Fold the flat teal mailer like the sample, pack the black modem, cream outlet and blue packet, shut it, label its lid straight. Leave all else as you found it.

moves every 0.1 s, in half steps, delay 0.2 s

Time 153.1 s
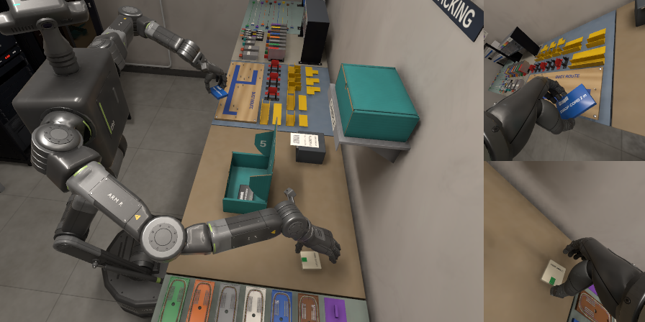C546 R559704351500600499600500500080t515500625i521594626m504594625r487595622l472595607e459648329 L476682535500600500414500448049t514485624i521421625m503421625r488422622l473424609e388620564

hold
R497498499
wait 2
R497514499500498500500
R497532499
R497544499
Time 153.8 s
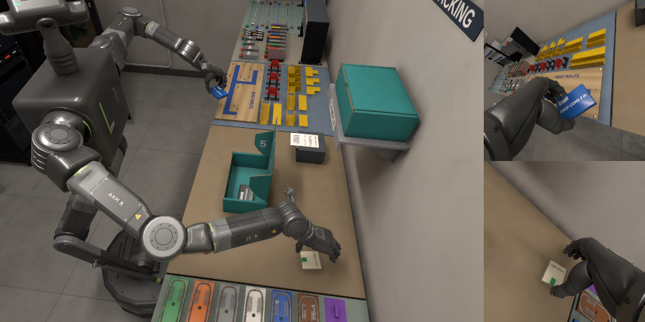C546 R559704351500600499600500501080t515500625i521594626m504594625r487595622l472595607e459648329 L476682535500600500414500448049t514485624i521421625m503421625r488422622l473424609e388620564

R499544498
R499538498
R497528499
R498512501
hold
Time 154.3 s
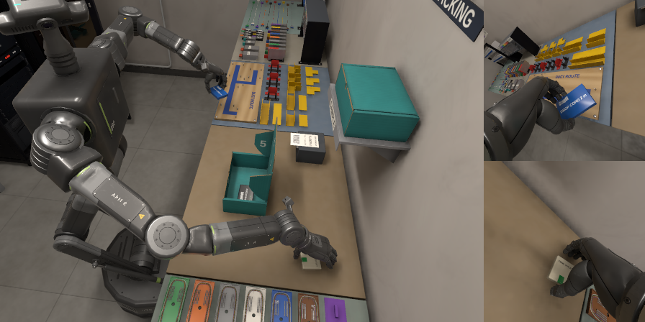C546 R559715351500600499600500501080t515500625i521594626m504594625r487595622l472595607e459652333 L476682535500600500414500448049t514485624i521421625m503421625r488422622l473424609e388620564

R499498498
Rt500501500i500499500m500498500r500498500l500498501
Rt500504500i500496500m500495500r500495500l500496502
Rl500496502
Rt500503500i500496500m500495500r500495500l500496501
Rt500503500i500496500m500495500r500495500l500496501
Rt500503500m500495500r500495500l500496500
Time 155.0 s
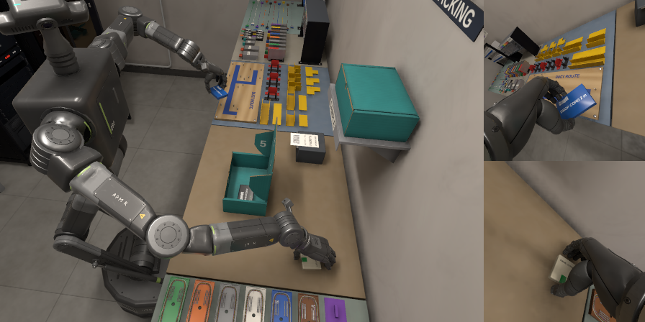C546 R559716351500600499600500501072t515503625i521590626m504590626r487590622l472591609e459653333 L476682535500600500414500448049t514485624i521421625m503421625r488422622l473424609e388620564

Rt500503500i500496500m500495500r500495500l500499499
Rt500503500i500496500m500495500r500495500l499502499
Rt500503500i500496500m500495500r500495500l499503498
Rt500504500i500496500m500495500r500495500l499504498
Rt500504500i500496500m500495500r500495500
